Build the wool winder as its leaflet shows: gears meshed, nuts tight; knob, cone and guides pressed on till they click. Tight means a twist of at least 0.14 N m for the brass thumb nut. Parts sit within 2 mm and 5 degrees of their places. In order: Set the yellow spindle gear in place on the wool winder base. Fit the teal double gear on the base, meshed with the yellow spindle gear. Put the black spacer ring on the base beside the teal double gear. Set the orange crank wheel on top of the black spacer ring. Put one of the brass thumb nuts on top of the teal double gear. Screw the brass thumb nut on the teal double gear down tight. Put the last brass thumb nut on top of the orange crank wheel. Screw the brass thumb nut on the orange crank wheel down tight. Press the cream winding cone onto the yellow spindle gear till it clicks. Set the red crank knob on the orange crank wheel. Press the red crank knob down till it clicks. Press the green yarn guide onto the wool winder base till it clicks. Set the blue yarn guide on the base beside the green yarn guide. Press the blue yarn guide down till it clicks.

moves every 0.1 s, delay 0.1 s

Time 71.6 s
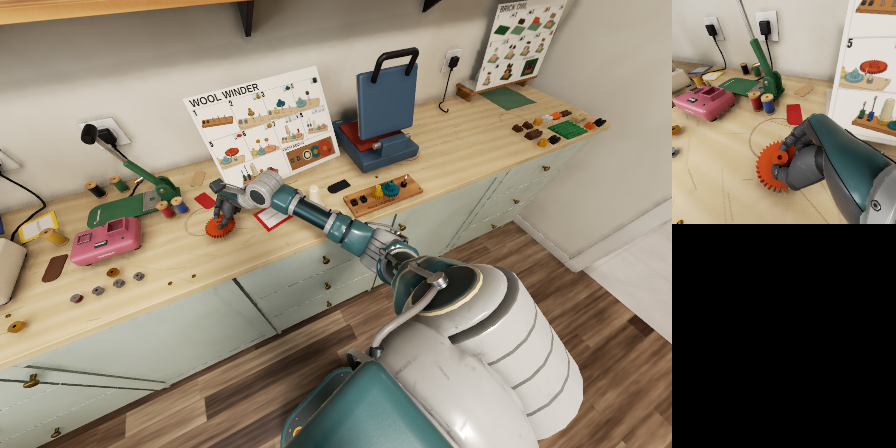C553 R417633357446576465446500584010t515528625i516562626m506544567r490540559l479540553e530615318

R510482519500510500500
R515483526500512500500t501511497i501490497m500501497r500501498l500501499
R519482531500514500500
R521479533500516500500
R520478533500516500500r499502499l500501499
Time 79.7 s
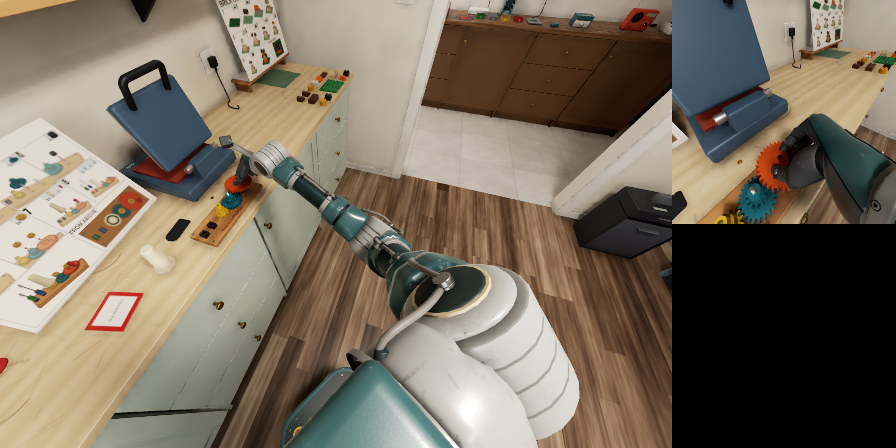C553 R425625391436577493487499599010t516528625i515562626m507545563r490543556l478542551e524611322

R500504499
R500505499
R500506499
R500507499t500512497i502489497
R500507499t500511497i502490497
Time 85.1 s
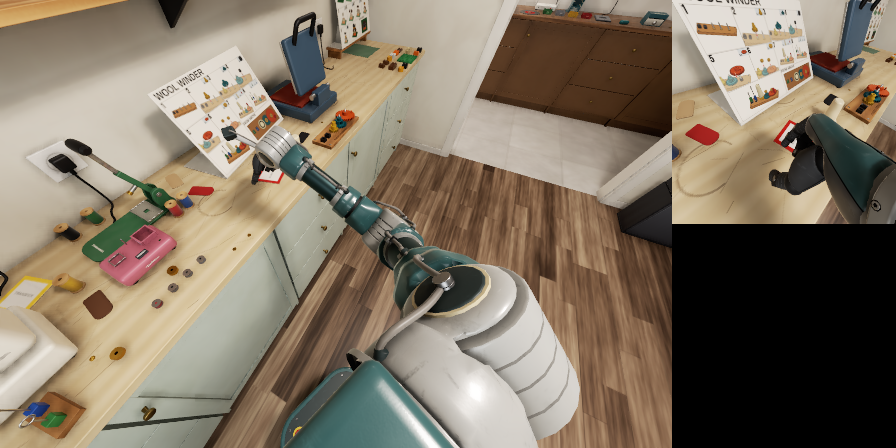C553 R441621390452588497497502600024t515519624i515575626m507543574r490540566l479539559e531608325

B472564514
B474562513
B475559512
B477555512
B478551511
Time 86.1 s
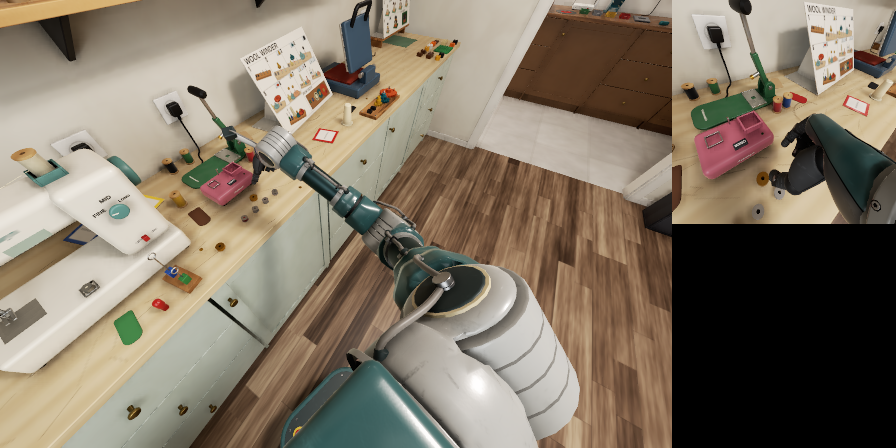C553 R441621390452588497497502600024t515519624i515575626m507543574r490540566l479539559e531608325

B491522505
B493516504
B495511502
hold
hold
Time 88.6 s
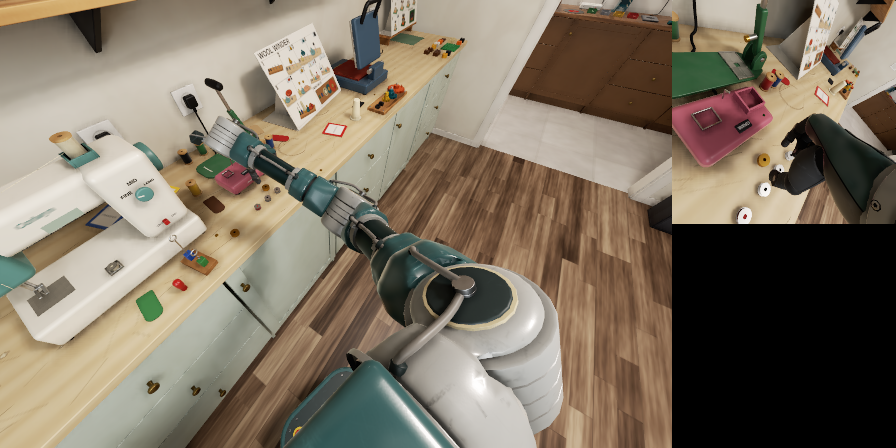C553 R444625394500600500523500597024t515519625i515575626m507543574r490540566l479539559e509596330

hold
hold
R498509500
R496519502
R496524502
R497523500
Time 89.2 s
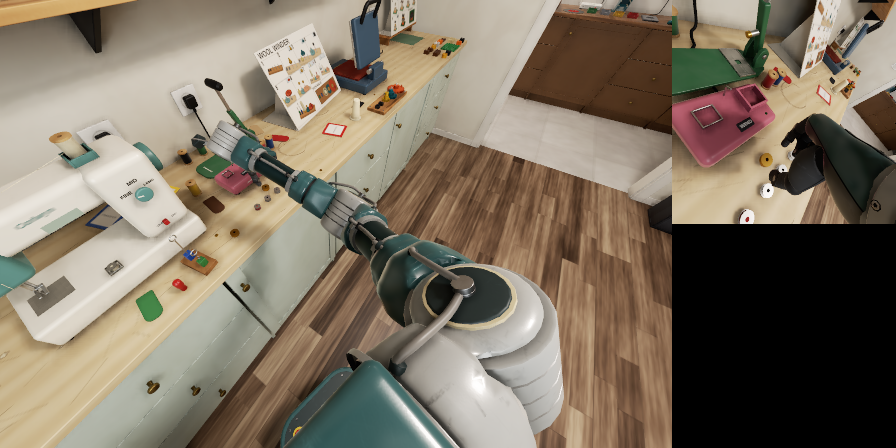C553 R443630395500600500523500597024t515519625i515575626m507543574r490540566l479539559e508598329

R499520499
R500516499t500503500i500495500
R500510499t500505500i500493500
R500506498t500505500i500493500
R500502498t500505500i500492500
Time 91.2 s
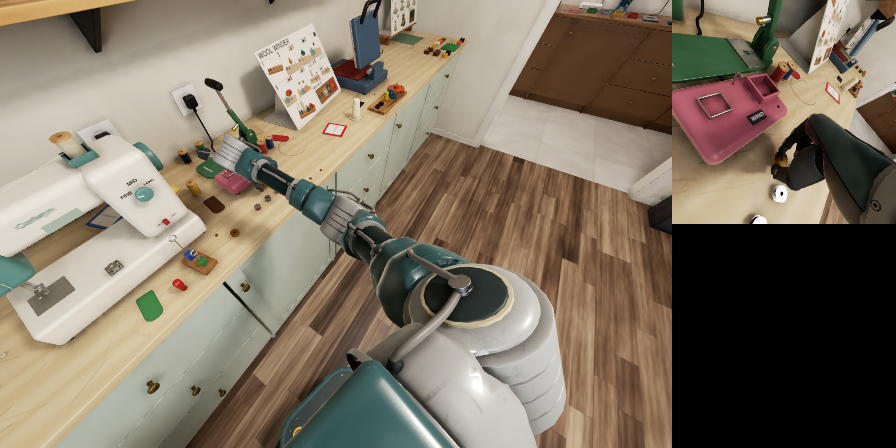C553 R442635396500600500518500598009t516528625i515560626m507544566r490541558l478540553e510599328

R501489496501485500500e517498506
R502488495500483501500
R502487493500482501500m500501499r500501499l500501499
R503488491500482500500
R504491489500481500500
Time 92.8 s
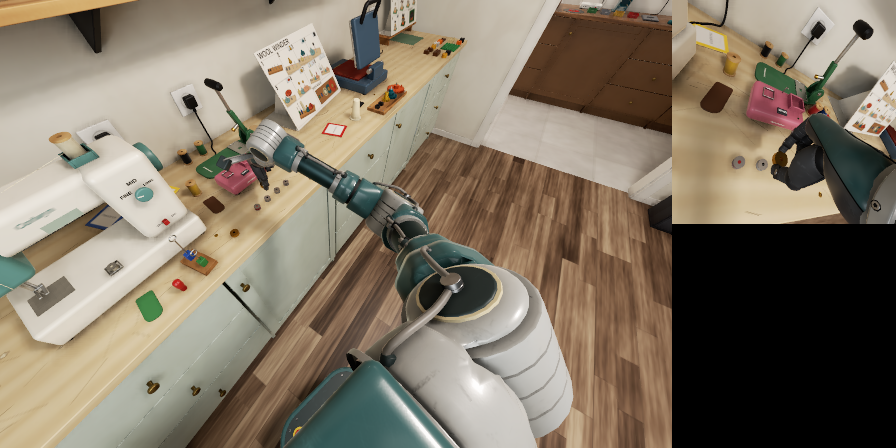C553 R446625385500600500444500583010t516528625i515560626m507545563r490542556l478542551e533599332

B503497498
B507493495
B513488491
B518483488
B523477485
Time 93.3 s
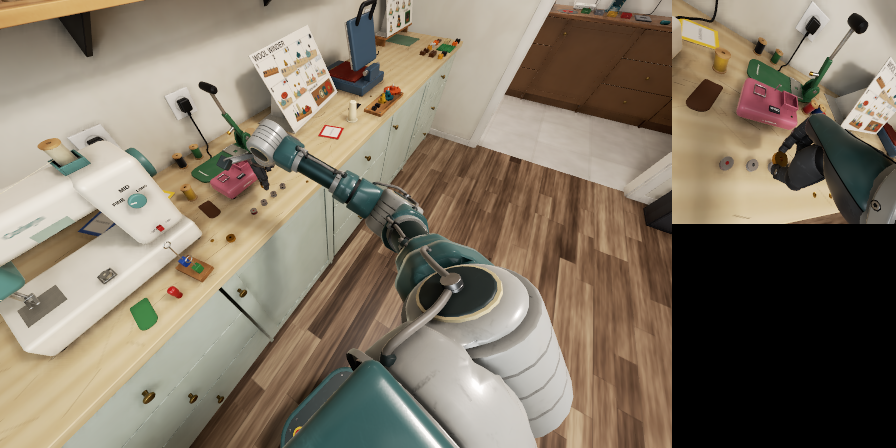C553 R446625386500600500444500583010t516528625i515560626m507545563r490542556l478542551e533599332

R500499499 B527472482
B531468479
B535465476
B539461473
B542457470
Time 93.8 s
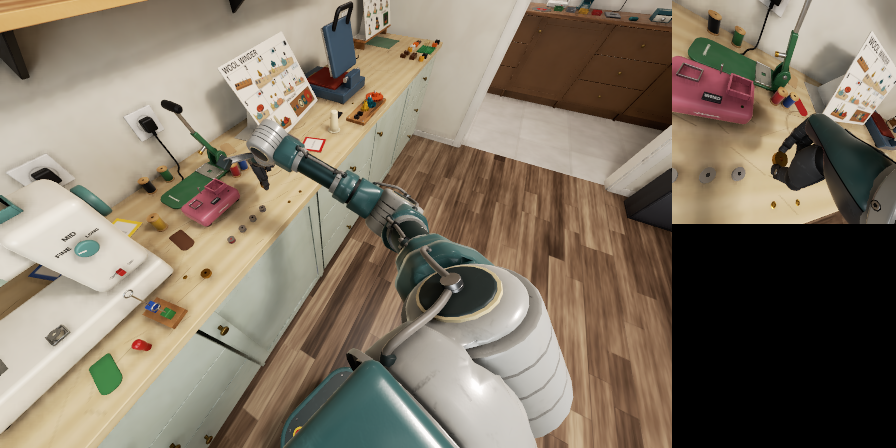C553 R446625386500600500444500583010t516528625i515560626m507545563r490542556l478542551e533599332

B545454469
B547452467
B549450466
B551448465
B552447464
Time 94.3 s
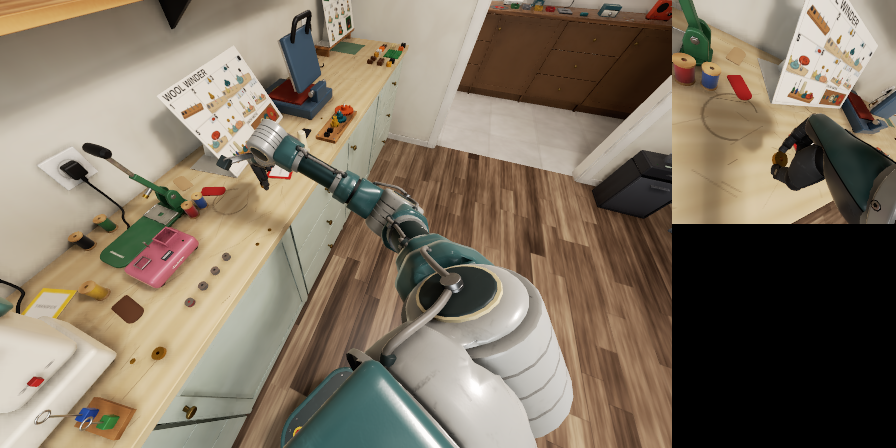C553 R446625386500600500444500583010t516528625i515560626m507545563r490542556l478542551e533599332

B552447464
B551447464
B551447464
B550448465
B549450466
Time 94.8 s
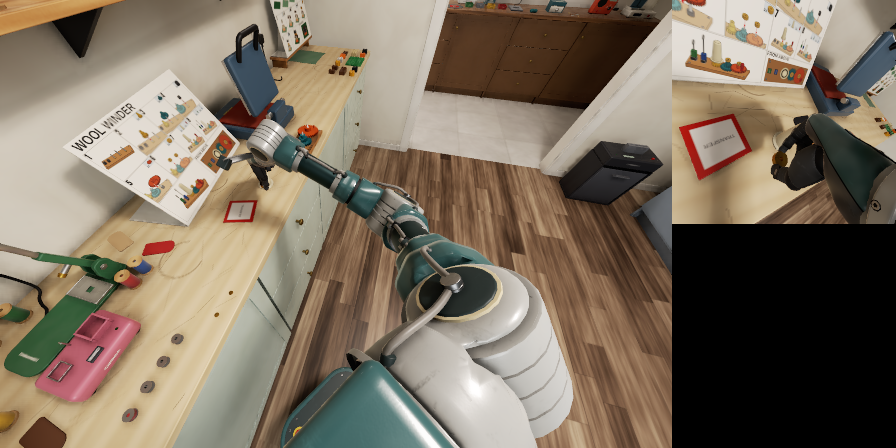C553 R446625385500600500444500583010t516528625i515560626m507545563r490542556l478542551e533599331

B546453468
B544456469
B541458472
Rt501519494i503483494r499501500 B538461474
B534466477
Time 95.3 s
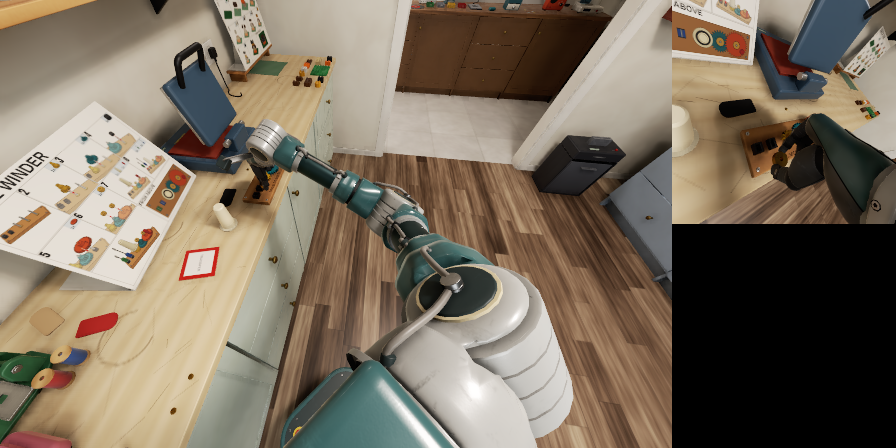C553 R446625385500600500444500583010t516528625i515560626m507545563r490542556l478542551e533599331

B530470479
B526475482
B521479485
B516484489
B511489493
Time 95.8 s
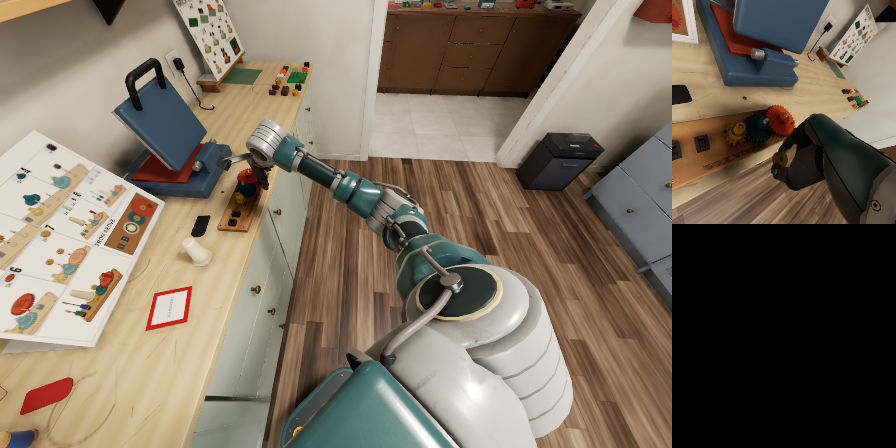C553 R446625385500600500444500583009t516528624i516561626m507545563r490543556l478542551e533599331

B506495496
hold
hold
hold
hold
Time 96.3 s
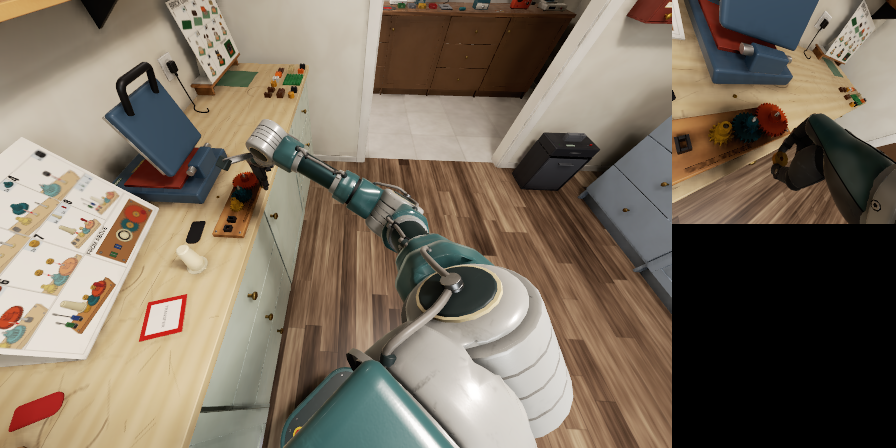C553 R446625385500600500444500583009t516528624i516561626m507545563r489543556l478542551e533599332

hold
hold
hold
R497498500500495500500
R493498501500490500500
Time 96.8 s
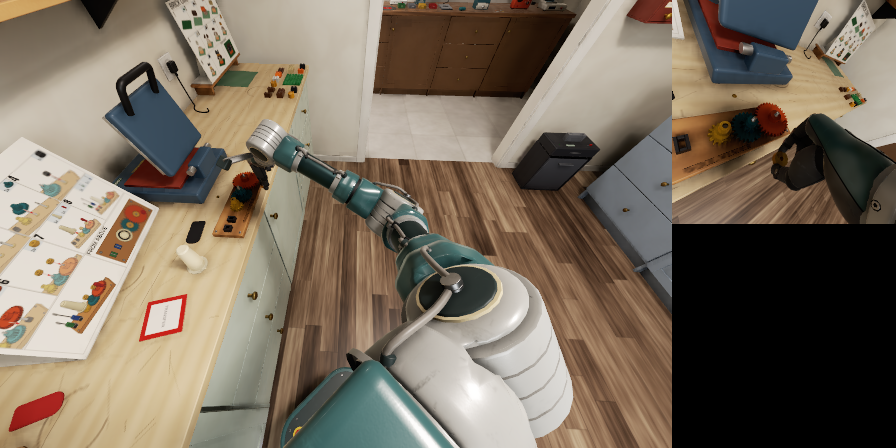C553 R446625386500600500442500582009t516528624i516561626m507545563r489543556l478542551e532599332

R490497502500486500500
R489495502501484500500
R488494502501483500500
R487493502500482500500
R487493502500481500500
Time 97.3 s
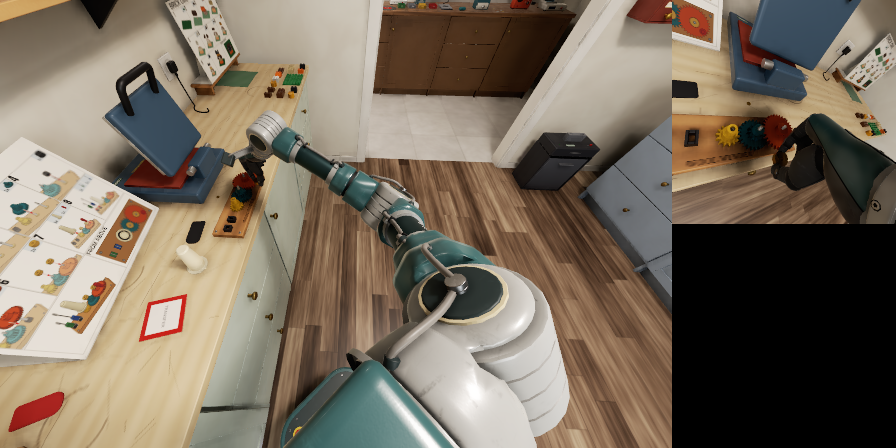C553 R440623387500600500421500562009t516528624i516561626m507545563r489543556l478542551e529595334

R487493501501481500500
R487493500501481500500
R487492500500481501500
R487492501500481501500
R488493501500481500500
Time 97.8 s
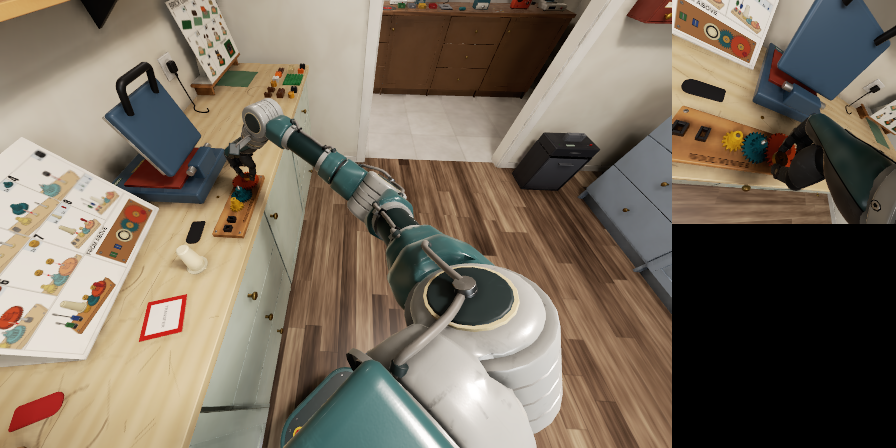C553 R433620389500600500405500531009t516528624i516561626m507545563r489543556l478542551e521590336

R488493500501481500500
R488493500501481500500
R487493501500481500500
R487494501500481499500
R488497501501482500500
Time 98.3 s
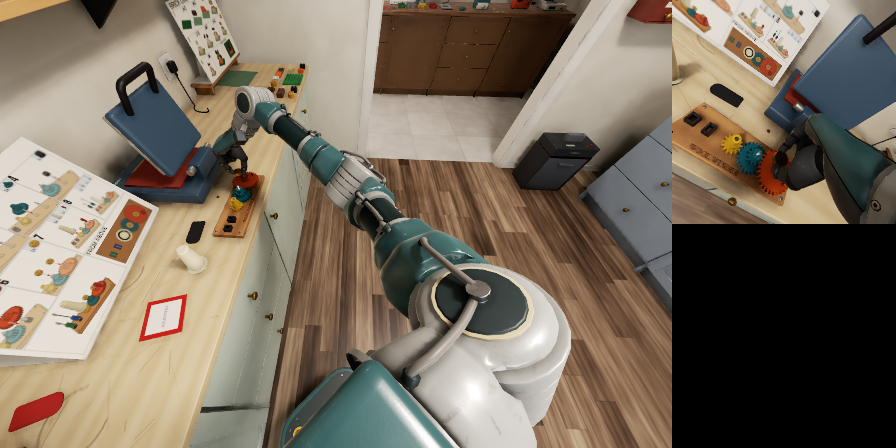C553 R426617390500600500400500496009t516528624i516561626m507545563r489543556l478542551e507581337

R489499501501484500500
R493503500500486500500
R496504498500489500500
R499503497501493500500
hold
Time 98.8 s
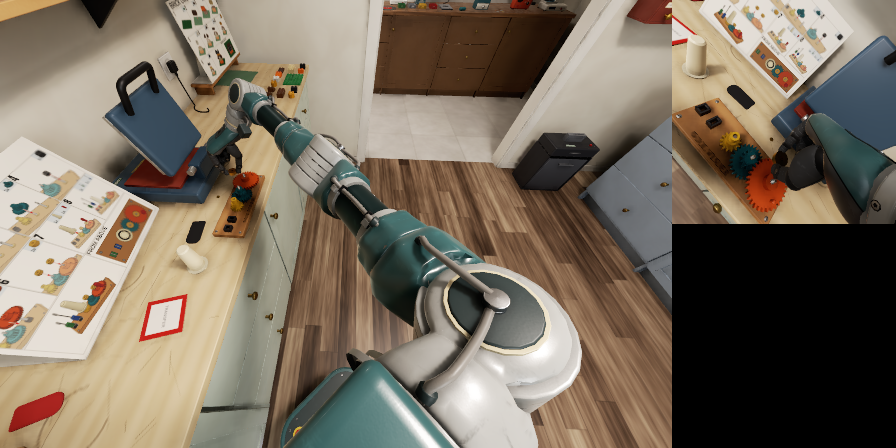C553 R423618391500600500404500474009t516528624i516561626m507545563r489543556l478542551e495570335

R502499498
hold
R502499497
R504500490
R508501484499500499500
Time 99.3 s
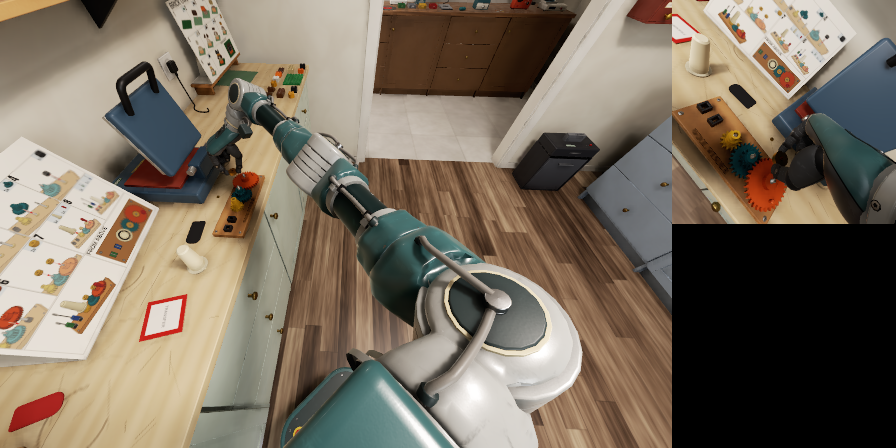C553 R424618390500600500404500473009t516528624i516561626m507545563r489543556l478542551e497572336

R510504481
R509505482
R506508486
R503508492
R499507496
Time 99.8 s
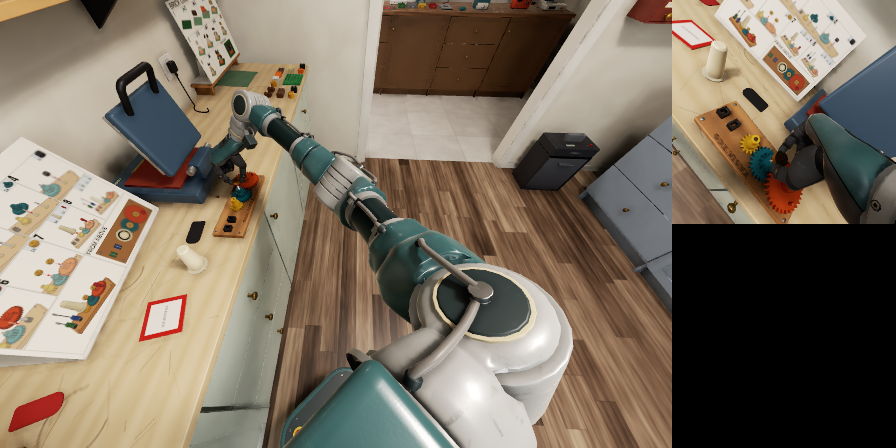C553 R427622383501600500404501473009t516528624i516561626m507545563r489543556l478542551e506583336

R498505499
R498504499
R499503499
R500503499
R501502498
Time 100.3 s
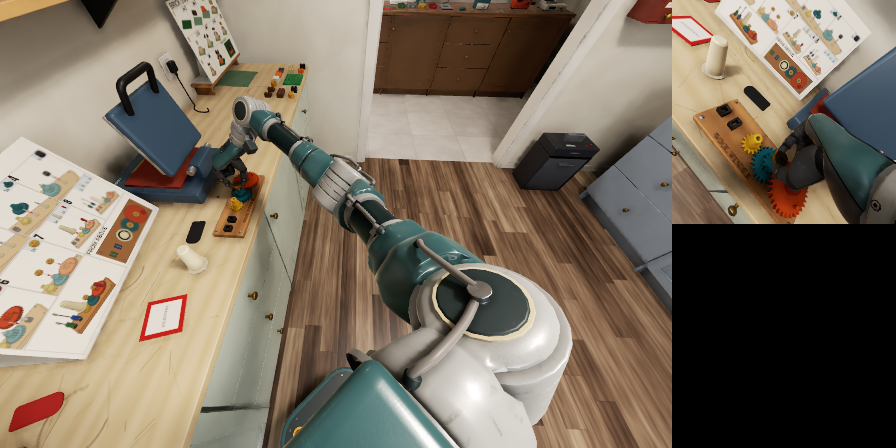C553 R426625383501600499404500473009t516528624i516561626m507545563r489543556l478542551e505583335

R501501498
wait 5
R501499498
hold
hold
R501500498500501500500t503520493i503481493
R501501499500504500500i503480493
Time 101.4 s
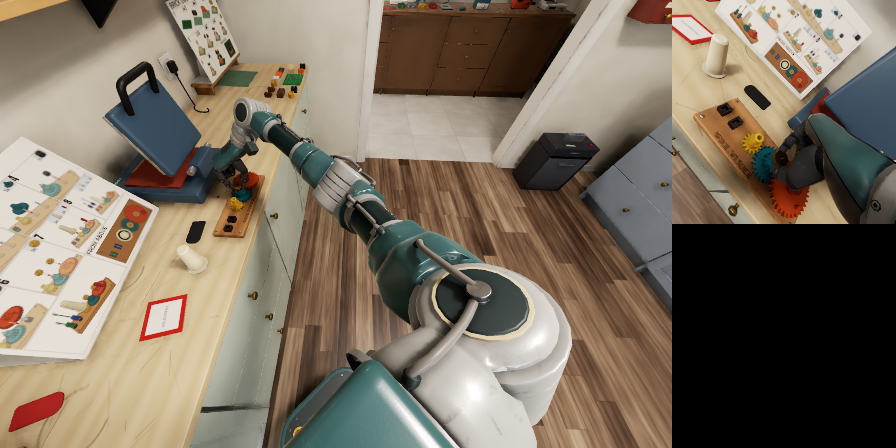C553 R427625383500600499404500474009t516529624i515561626m507545563r489543556l478542551e505584335

R502501499500520499500t503521493
R502501499500538499500
R502501498500548500500e526529493
R502501498500550500500
R501501498500552499500t501518494i504478492
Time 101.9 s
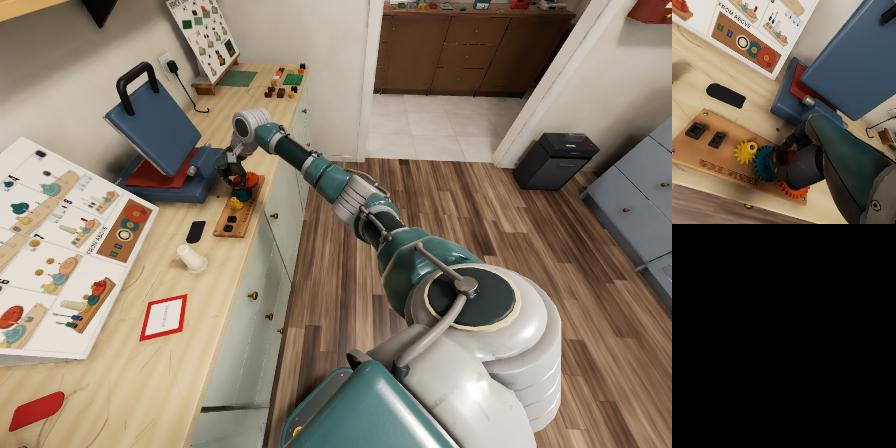C553 R427625383500600499407501536008t516531624i515563626m507545563r489543556l478542551e516595333

R501501498500553499500
R501501498500554499500
R501501498500554499500
R501502498500554498500
R501502497500554498500
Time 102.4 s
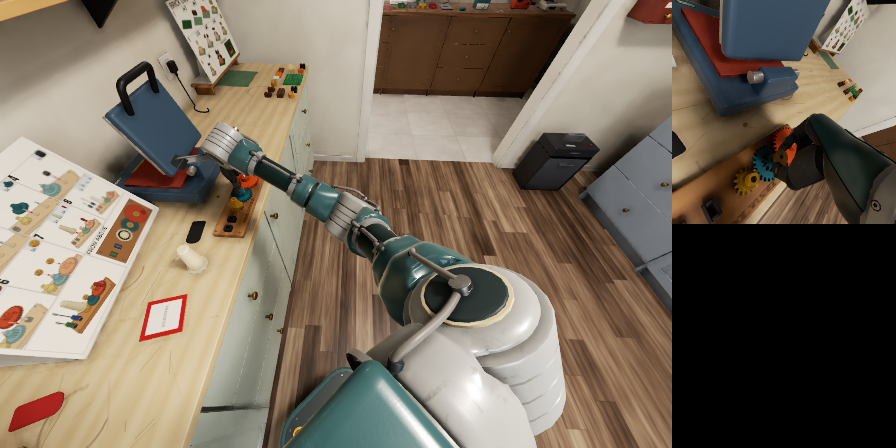C553 R427625384500600498476501597008t516530624i516562626m507545563r489543556l478542551e506599328

R501502497500554498500
R501502497500554498500e450476488
R501502496500548498500
R501501496500541498500
R500502497499536499500
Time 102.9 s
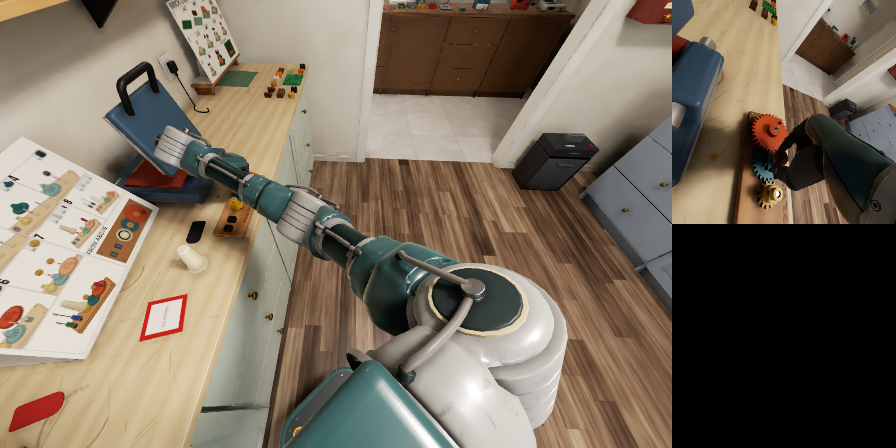C553 R427625384500600499560500580008t516530624i516562626m507545563r489543556l478542551e483588322

R500502496499526499500
R501501495500512499500
hold
hold
R500502496
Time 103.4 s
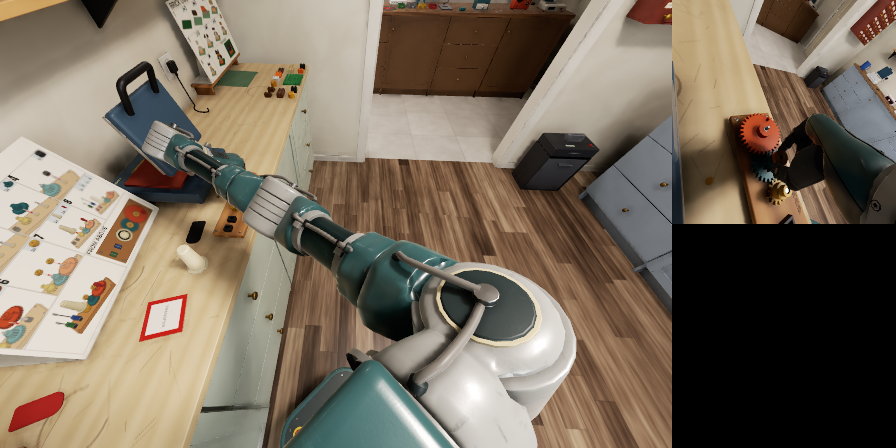C553 R427625384501600500577500564009t516530624i516562626m507545563r489543556l478542551e476580319

R500502496499501500500t501509498i501490497
Rt500499500i500500501
R499502496499498500500i500501500
R499502497499492500500t500498500i500501500
R500500498500481500500t500498500i500501499
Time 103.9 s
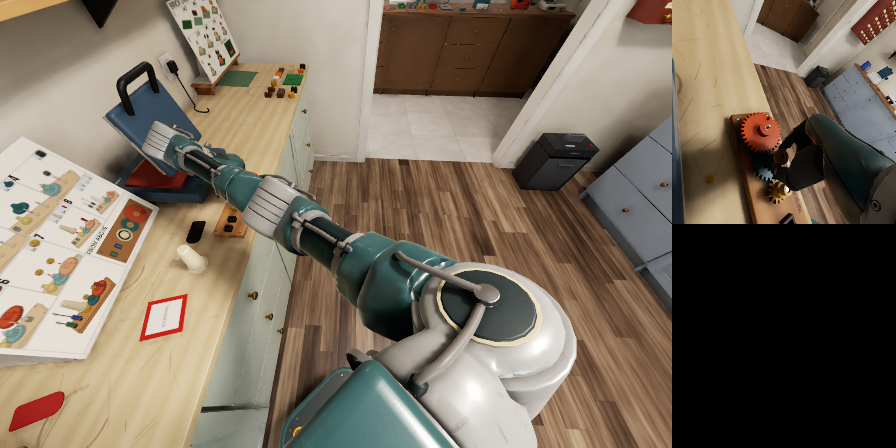C553 R427626384501600499575500567012t516528624i516565627m507545563r489543556l478542551e477581319

R501499498500470500500t500496500i500501499
R502499498500462500500t500495500i500506498m500499505r500498504l500499501
R501498498500456501500t499497500i499505498m500499506r500499503l501498505e545526514
R501499498500451501500t499500500i499503499m499500506r501497504l500499503
R501499499500450501500i499500500m499500506r500499505l501499505
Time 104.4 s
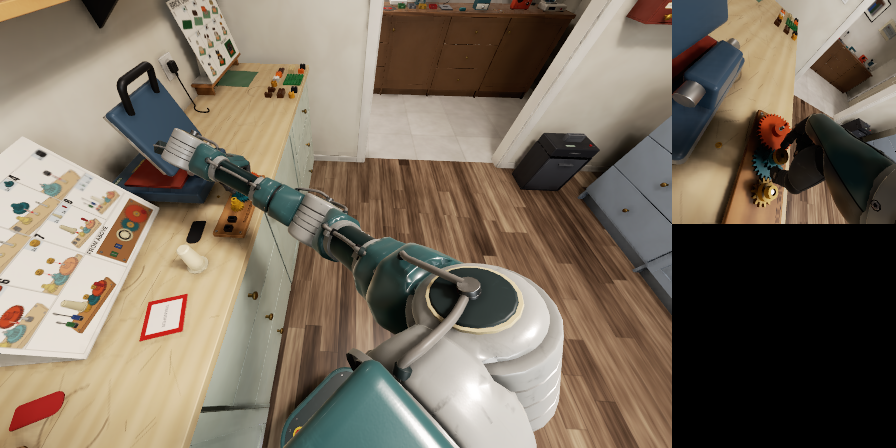C553 R427626383501600499513501599018t516524624i515571625m507544569r490541560l478540554e498596325

R500499499500450501500i500499501m500500505l501499504
R499499499500450501500m500499503r500501503
R500499499500449501500m500500502r500500502l500499502
R500498500500449501500i500499500r500500502
R500499500499450501500l500500501
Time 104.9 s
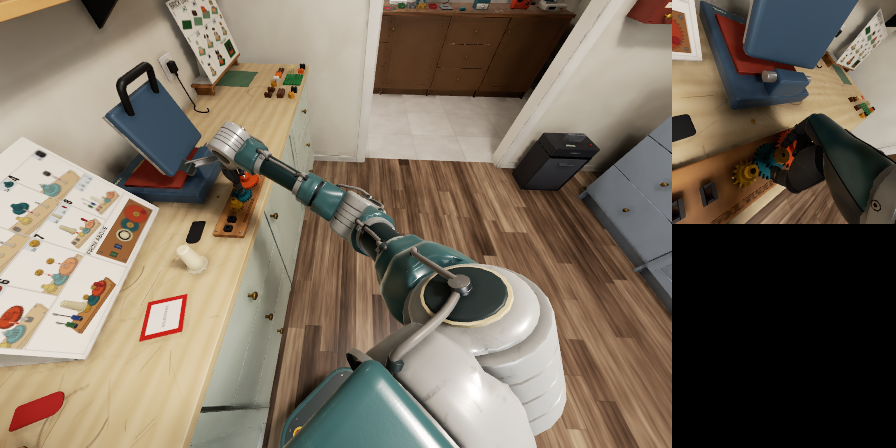C553 R427626383502600499429502570017t515525624i515570626m506543574r490540565l478539559e515598331

R500499500499450501500
R499498500499450502500
R499498500499450502500
R499498500499456501500t500503501i500495500
R499498499500472501500i500494500
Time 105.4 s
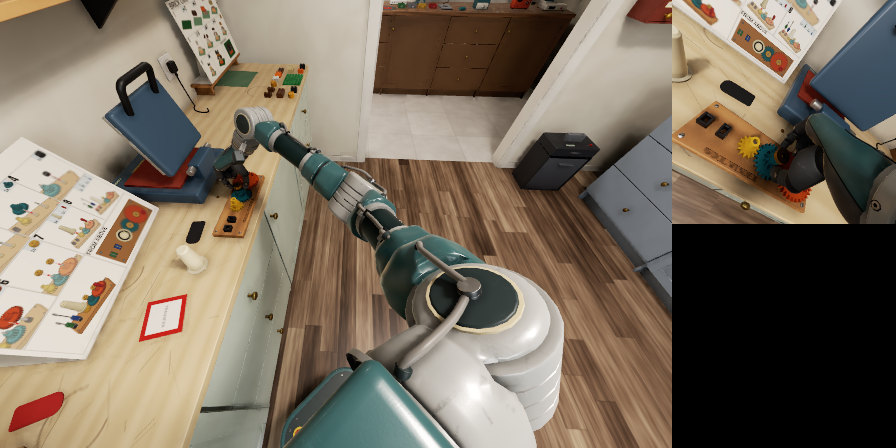C553 R427626384501600499401501490016t515525624i515569626m506543574r490540566l478539559e509587335

R500499498500488501500t500504500i500494500
R501499498500500500500t500502499i500498499
R501499498500512500500t500509498i501491498m500500499r500500499
R501500499500530499500t501515496i502484495m500500497r500500497l501500497
R502500499500545499500t502520494i503480493
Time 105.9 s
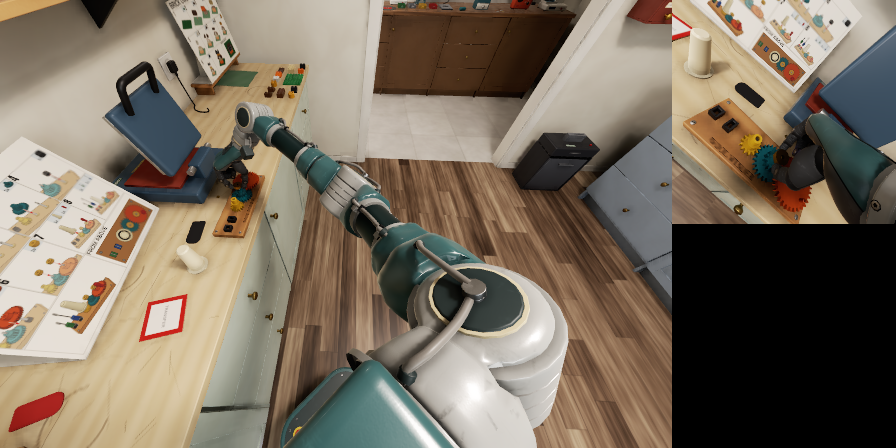C553 R427626383501600498400501500008t515530624i515564625m506543573r490540565l479539559e512589335

R501499498501551500500m500500497r500500497
R501499498501552500500i504480493m500500497r500500497l501501498
R501499498500552500500m500500497l501501498
R500499498500551499500i503480493m500500497r500500497l500500498
R500499498500551499500m500500497l500500498
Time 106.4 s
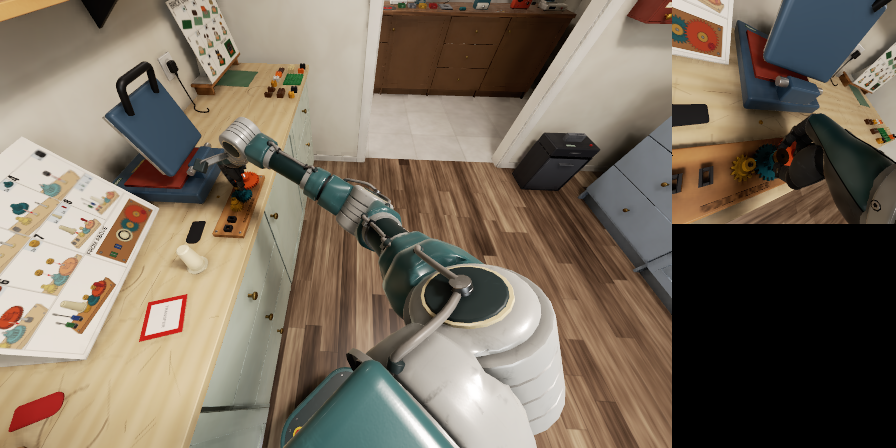C553 R427626383500600498439501580007t514532624i518564626m506544568r490540560l479540555e515598331

R500499498500552499500t505517495i501480493m500500497r500501497l500500498
R500499498500552499500
R500499498500552498500i501481493m500500497r500501498l500501498
R500500498500552498500t503516495i502482494m500501498r500501498e449479488
R500500497500549498500i502483494m500501498
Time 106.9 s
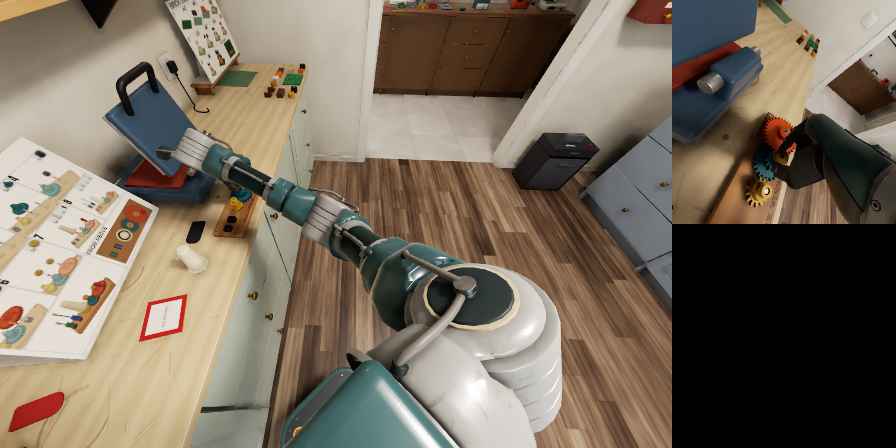C553 R427626384499600499528501596008t516531624i515563625m507544564r490541557l478541552e494595324

R500499497500542498500t502515495i503484495m500501499r500501499l500501499
R500499497500536498500i502484495r499502499
R500500497500530499500i502485495
R500500497500517499500
Rt503516495i503483494
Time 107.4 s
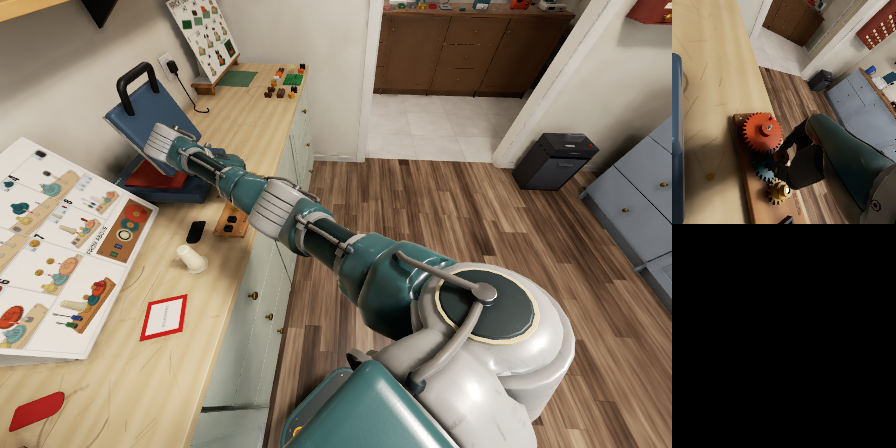C553 R427626384501600499577500564008t516531624i515564625m507545563r490543556l478542551e476580319

Rt502517495i503481494
hold
Rt502518494i503481493
Rt502516495i503483494
R500499497500501500500t501507498i501492498
Rt500499500i500501500
R500499497500499500500
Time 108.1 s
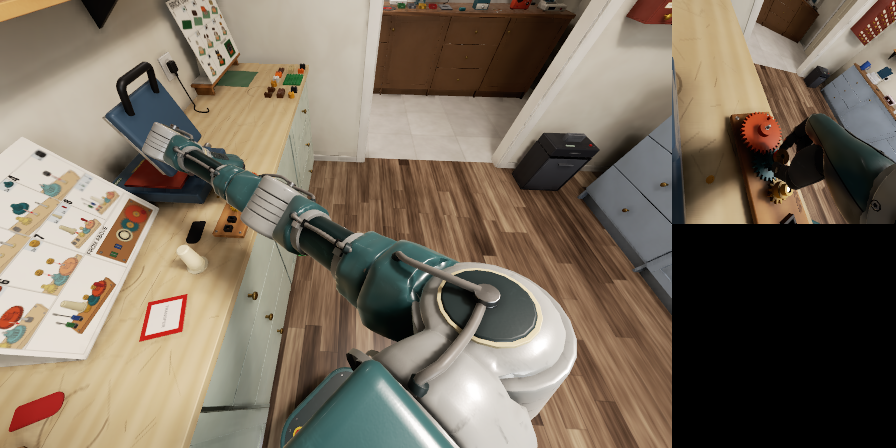C553 R427626384501600499577500563009t516531624i515564626m507545563r490543556l478542551e475579319

R501499498500495500500t500498500i500501500
R502499499500485500500t500497500i500501500
R502499499500473501500t500496500i500502500
R502500499500464501500i500502499
R501499498500457500500e543527514
